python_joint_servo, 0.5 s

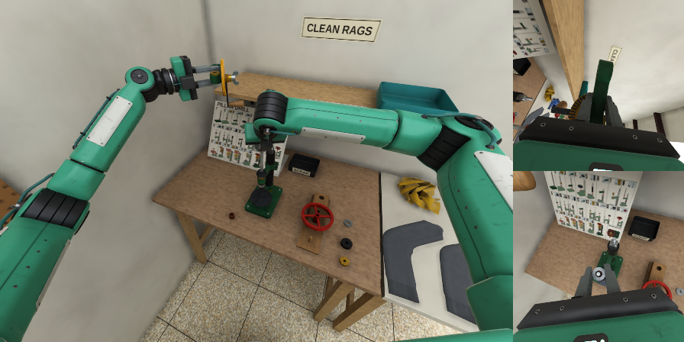R joints 92 29 -86 105 -121 84 75, 666 -69 323, 58 2 -82, 2 -100 -1, 22. L joints 69 25 -41 72 114 -46 42, 802 63 500, 38 -92 0, 1 0 100, 24. Torso joints 675. Head -5 42. Camera 140 -7 692, 74 -6 -67, -9 -100 0
right.servo_j([1.605, 0.505, -1.507, 1.825, -2.120, 1.467, 1.312])
right.gripper.move(0.022)
left.servo_j([1.209, 0.428, -0.717, 1.249, 1.989, -0.802, 0.728])
left.gripper.move(0.024)
torso.move(0.675)
head.move(-0.085, 0.734)

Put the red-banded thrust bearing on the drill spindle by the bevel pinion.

right.servo_j([1.589, 0.504, -1.517, 1.820, -2.131, 1.458, 1.313])
right.gripper.move(0.000)
left.servo_j([1.208, 0.425, -0.713, 1.246, 1.994, -0.800, 0.728])
left.gripper.move(0.000)
